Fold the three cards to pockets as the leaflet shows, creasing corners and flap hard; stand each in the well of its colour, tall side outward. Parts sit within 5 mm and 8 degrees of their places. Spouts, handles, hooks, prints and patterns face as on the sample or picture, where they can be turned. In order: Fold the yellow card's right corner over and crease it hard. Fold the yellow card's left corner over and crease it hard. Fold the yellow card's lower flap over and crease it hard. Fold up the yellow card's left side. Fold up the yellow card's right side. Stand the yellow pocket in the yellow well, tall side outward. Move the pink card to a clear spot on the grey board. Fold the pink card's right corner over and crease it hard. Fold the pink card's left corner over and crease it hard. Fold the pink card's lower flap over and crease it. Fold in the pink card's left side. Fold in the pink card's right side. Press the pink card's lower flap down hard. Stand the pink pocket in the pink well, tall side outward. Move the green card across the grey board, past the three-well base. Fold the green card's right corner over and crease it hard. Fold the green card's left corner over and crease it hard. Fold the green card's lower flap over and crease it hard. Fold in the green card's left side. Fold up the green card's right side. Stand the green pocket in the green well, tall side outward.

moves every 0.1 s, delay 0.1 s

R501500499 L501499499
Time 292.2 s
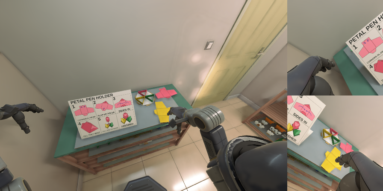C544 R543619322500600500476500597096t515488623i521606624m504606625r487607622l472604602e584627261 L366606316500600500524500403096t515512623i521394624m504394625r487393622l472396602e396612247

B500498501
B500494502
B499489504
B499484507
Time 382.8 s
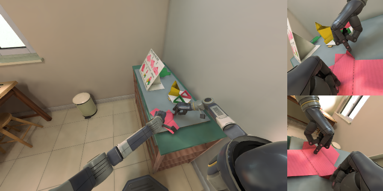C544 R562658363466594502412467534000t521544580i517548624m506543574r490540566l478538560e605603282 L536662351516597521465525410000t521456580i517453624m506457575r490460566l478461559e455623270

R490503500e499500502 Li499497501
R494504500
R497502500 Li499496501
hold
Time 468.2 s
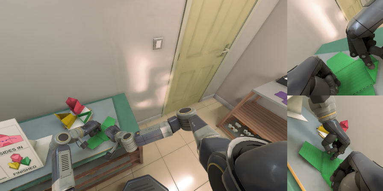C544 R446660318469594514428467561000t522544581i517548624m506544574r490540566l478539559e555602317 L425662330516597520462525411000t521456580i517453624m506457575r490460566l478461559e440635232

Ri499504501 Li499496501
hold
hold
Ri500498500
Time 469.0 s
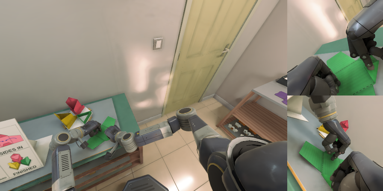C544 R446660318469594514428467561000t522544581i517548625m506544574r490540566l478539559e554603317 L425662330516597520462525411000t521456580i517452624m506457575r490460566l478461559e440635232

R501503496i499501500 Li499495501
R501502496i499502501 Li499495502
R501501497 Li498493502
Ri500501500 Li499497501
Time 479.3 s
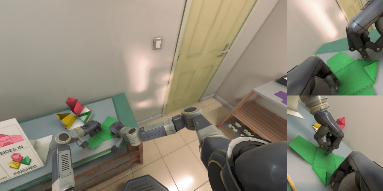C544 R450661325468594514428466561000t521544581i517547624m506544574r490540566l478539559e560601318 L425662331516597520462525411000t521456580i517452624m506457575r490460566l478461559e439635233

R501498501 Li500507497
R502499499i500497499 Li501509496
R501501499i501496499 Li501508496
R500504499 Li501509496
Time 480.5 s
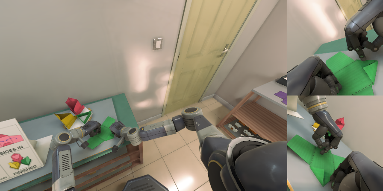C544 R450662326467593515428465560000t521544581i517550625m506544574r490540566l478539559e560602317 L425662331516597520462524411000t521456580i519464619m506457575r490460566l478461559e439635233

Ri501494498 Li501502499
Ri500496499 Li500501500
Li500500501
hold
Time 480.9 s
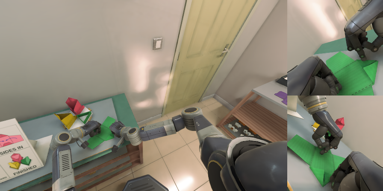C544 R450662327467593515428465560000t521544581i517549625m506544574r490540566l478539559e560602317 L425662330516597520462524411000t521457581i519464619m506457575r490460566l478461559e439635233

Ri500498499 Li498498501
Ri500497499 Li497497500
Li497497501
Li497496501
R501514499 Li497496501
Li496495501
Ri500498499 Li496494501
Li495494502
Li495493502
hold
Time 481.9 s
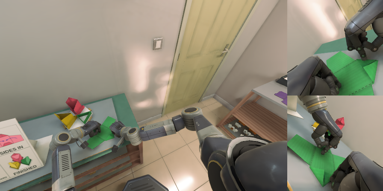C544 R450662327467593515428465560000t521544581i517548624m506544574r490540566l478539559e560602317 L425662330516597520462524411000t521457581i518459622m506457575r490460566l478461559e439635233

Li494492502
Li494492502
Li494491502
Li494491502
Li493490502
R501510499 Li493490502
R501500499498501497500 Li493489502
R498491495498500496500i500499499
R487489483499500497500i500500499e481492507 Li494491502
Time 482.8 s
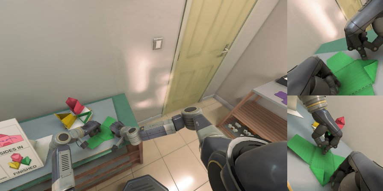C544 R451662326469594514428467561000t521544581i518546624m506544574r490540566l478539559e560600318 L425662330516597520462524411000t521457581i518455623m506457575r490460566l478461559e440635233

R482496476499500498500i499503501e475501502
R488506483e484507497 L501505499i493491502
R497511495i499504501e495507496 L501502499500500500500i493491502
R500508500i500502501 L501495499501500499500
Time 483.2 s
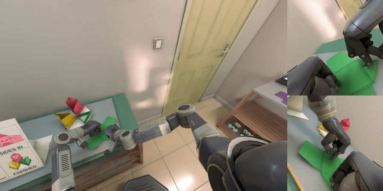C544 R446660319472595512427470562000t521543581i518546624m506544574r490540566l478539559e553600319 L425662330516597520462525411000t521456580i517452625m506457575r490460566l478461559e440635232

L496488502503500498500
L482485508503500498500i499504499
Ri499503501 L469489514503500498500i501508498
Ri499503501 L464499517503500497500i501508498
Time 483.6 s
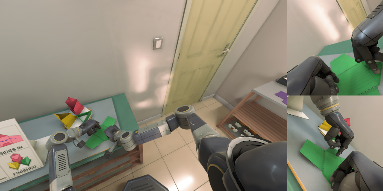C544 R445661319471595512427470561000t521544581i518546624m506544574r490540566l478539559e552601318 L422658332518596523463528412000t521456580i516444627m506457575r490460566l478461559e437635234

L469508515503500497500
Ri499504501 L483513507
L497513501i500501500
Ri499505502 L505507498
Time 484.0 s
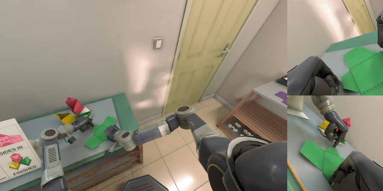C544 R445661318471595512427470561000t521544581i518546624m506544574r490540566l478539559e553601318 L410660337522594526464533413000t521456580i517452625m506457575r490460566l478461559e428632240

L507501496
L505498497
L505496498
Ri499503501 L506495497
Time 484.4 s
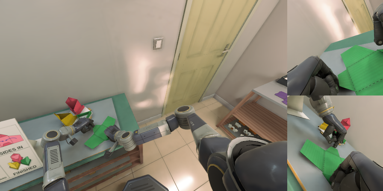C544 R445661318471595512427470561000t521544581i517547624m506544574r490540566l478539559e553601318 L411661337521594527464533413000t521456580i517452625m506457575r490460566l478461559e430633239

L508495496
L511494495i500501500
Ri499505502 L513495494
Ri499506502 L514496493
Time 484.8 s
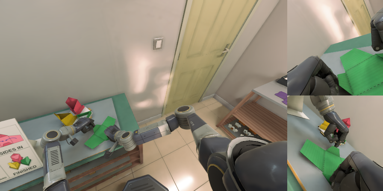C544 R445661318471595512427470561000t521544581i517546624m506544574r490540566l478539559e553601318 L414659335521594526464533413000t521456580i517451625m506457575r490460566l478461559e432634238

L514499493
Ri499506502 L512503494
Ri499506502 L510506496
L505504498
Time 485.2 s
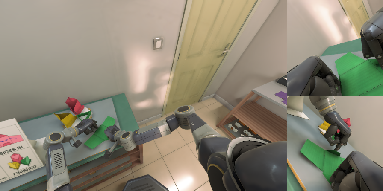C544 R445661318471595512427470561000t521544581i517547624m506544574r490540566l478539559e553601318 L420659333521594526464533413000t521456580i517453624m506457575r490460566l478461559e436635235

Ri499506502
L500500499
hold
L499501500i500499500
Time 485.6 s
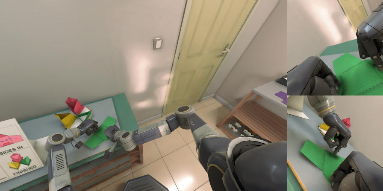C544 R445661318471595512427470561000t521544581i517547624m506544574r490540566l478539559e553601318 L421660332521594526464533413000t521456580i517453624m506457575r490460566l478461559e437635234

Ri499507502 L497502502
L495503504i500498501
L496502503
L497501501
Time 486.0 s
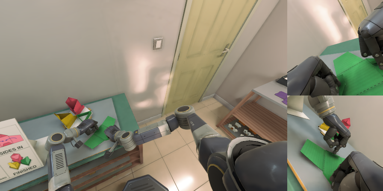C544 R445661318471595512427470561000t521544581i517548625m506544574r490540566l478539559e553601318 L420660333521594526464533413000t521456580i518454624m506457575r490460566l478461559e436635235

Li499497501
L500502500
Ri499505501 L500504500
L501507500
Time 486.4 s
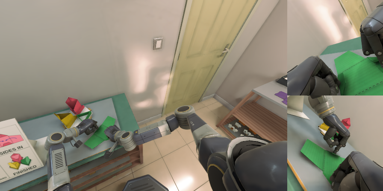C544 R445661318471595512427470561000t521544581i517549625m506544574r490540566l478539559e553601318 L419661334521594526464533413000t521456580i517452625m506457575r490460566l478461559e435635235

L500511500
Ri499505501 L500512499
Ri499504501 L500513499
Li500501500
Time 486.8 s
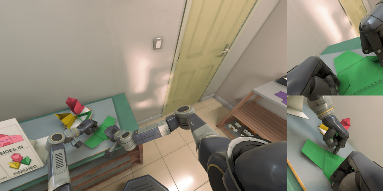C544 R445662319471595512427470561000t521544581i517550625m506544574r490540566l478539559e552601319 L418662334522594528464534413000t521456580i517450625m506457575r490460566l478461559e435635236

Li500502499
hold
Li500503499
Ri499502501
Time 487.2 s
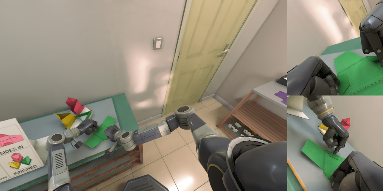C544 R445662319471595512427470561000t521544581i517550625m506544574r490540566l478539559e552601319 L418662335522593528464535413000t521456580i517450625m506457575r490460566l478461559e435635236

hold
Ri499500500
Ri500501500 Li501505499
hold
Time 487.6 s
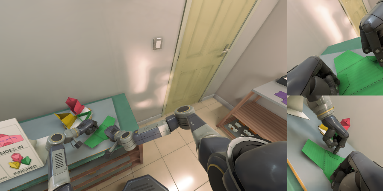C544 R445661319471595513427470561000t521544581i517552626m506544574r490540566l478539559e552601319 L418662335522593528464535413000t521456580i517450625m506457575r490460566l478461559e435635236

Ri500498499 L502508500i501505498
Ri500499500 L503499500
L502496501i500505498
L499496501i500503499
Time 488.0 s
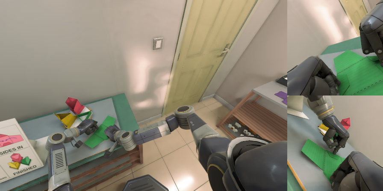C544 R445661319471595512427470561000t521544581i517549625m506544574r490540566l478539559e553601318 L419661334522594527464533413000t521456580i518454624m506457575r490460566l478461559e436634235

Ri500499500 Li500499500
R502503499 Li499496501
L500502500i500498501
L500505500i499496501
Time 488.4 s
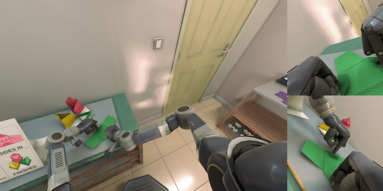C544 R445661319471595512427470561000t521544581i517550625m506544574r490540566l478539559e553601318 L419661335521594526464533413000t521456580i518455623m506457575r490460566l478461559e435634236

Ri500497499 L500507500i500498501
L500510499i499497501
Ri501496499 L500513499i500499500
Ri501495498 Li499497501
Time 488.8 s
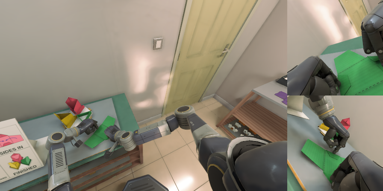C544 R445661319471595513427470561000t521544581i517551625m506544574r490540566l478539559e552601318 L418662335522594527464534413000t521456580i518454624m506457575r490460566l478461559e435634236

hold
Li499497501
hold
hold
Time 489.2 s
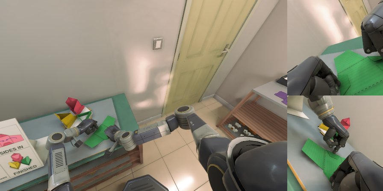C544 R445662319471595513427470561000t521544581i518546624m506544574r490540566l478539559e552601319 L418662335522594528464534413000t521456580i517453624m506457575r490460566l478461559e435634237

hold
Li500498501
hold
hold
Li499496501
hold
hold
Li498495501
hold
Ri499500500
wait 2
Ri499501500 Li498494502
hold
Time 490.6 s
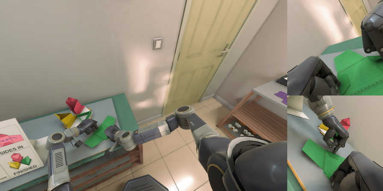C544 R445661319471595513427470561000t521544581i517546624m506544574r490540566l478539559e552601319 L418662335522594528464534413000t521456580i517453624m506457575r490460566l478461559e434634237

Ri499501500
L501511500498500501500i499496501
L502500501494500503500
L504489505490500505500
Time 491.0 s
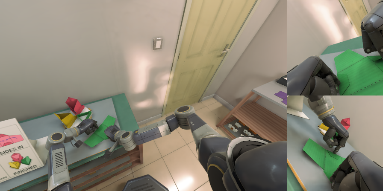C544 R445661319471595513427470561000t521544581i517547624m506544574r490540566l478539559e552601319 L418662335521594526464533413000t521456580i517450625m506457575r490460566l478461559e435634237

L515484520489499505500i500501500
Ri499502500 L525485533490499505500i500503499e476489527
Ri499503500 L530491539490499505500
Ri499503500 L530497540490499505500i500502499
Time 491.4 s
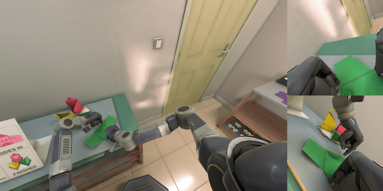C544 R445661319471595512427470561000t521543581i518546624m506544574r490540566l478539559e553601318 L426656345514599510463515408000t521456580i517450625m506457575r490460566l478461559e428632244

Ri499504501 L531503541491500505500i500501500
L529506537491500505500i500502500
Ri499505501 L518507522495499503500
Ri499506501 L506506506i500501500
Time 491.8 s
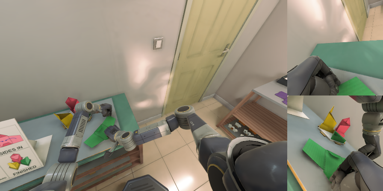C544 R445661318471595512427470561000t521543581i518546624m506544574r490540566l478539559e553601318 L438658361506600496462498407000t521456580i517452624m506457575r490460566l478461559e422623263

L500504499
Ri498507501
Ri498507501 L500500499500500500500
Ri498508502
R500503500500500499500i498509502
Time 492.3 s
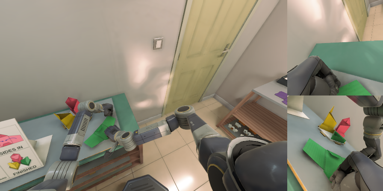C544 R445661318471595512427470561000t521543581i517547624m506544574r490540566l478539559e553601318 L438659361506600496463498407000t521456580i517453624m506457575r490460566l478461559e423622264

R500504500499500496500i498509502 L501504500
R500505501498500494500i497511502 L501507500
R499506501498500495500i498510502 L499505496
R500506501i497511502 L497501493
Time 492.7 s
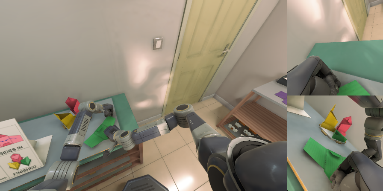C544 R445661318475596511426474562000t521544581i517548625m506544574r490540566l478539559e550599319 L438661362506600496463498407000t521456580i517453624m506457575r490460566l478461559e423622265

Ri497512502 L496494492
L496487491500501501500
Ri497512502 L493482487i500499500
Ri497512502 L490479481500500500500
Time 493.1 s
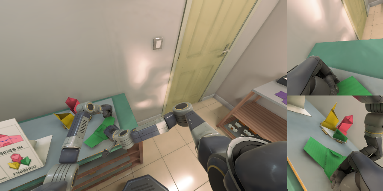C544 R445661318477597510425476562000t521544581i517548625m506544574r490540566l478539559e550598320 L437659359506600496463498407000t521456580i517452624m506457575r490460566l478461559e422623262

Ri497513502 L488480476
L487484473500500499500
L485490471505500497500
L484495469510501495500
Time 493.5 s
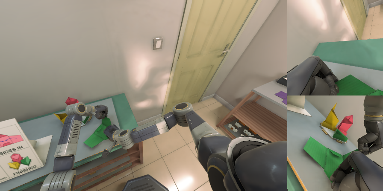C544 R445661318477597510425476562000t521544581i517549625m506544574r490540566l478539559e550598320 L432650349506600497463499407000t521456580i518454624m506457575r490460566l478461559e422626256

Ri497513502 L484502470513501493500i499497501
L486509472514501492500
L488515476513501493500i499496501
L490516482512500494500
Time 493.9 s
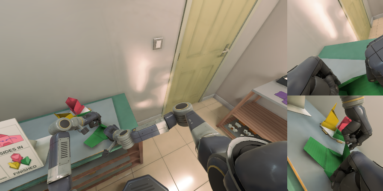C544 R445661319477597510425476562000t521544581i517550625m506544574r490540566l478539559e550598320 L426651336516598515463520409000t521456580i517453624m506457575r490460566l478461559e431633239

L495510491507500496500
Li499496501
hold
L500500500500500500500
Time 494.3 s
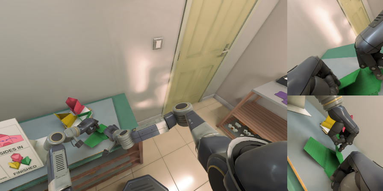C544 R445661319477597510425476562000t521544581i517550625m506544574r490540566l478539559e550598320 L423655332521594527464533413000t521456580i517453624m506457575r490460566l478461559e438635234

Li500498501
Ri497513502 L499498498i500499500
L495489491
L489482482501500499500i500501500
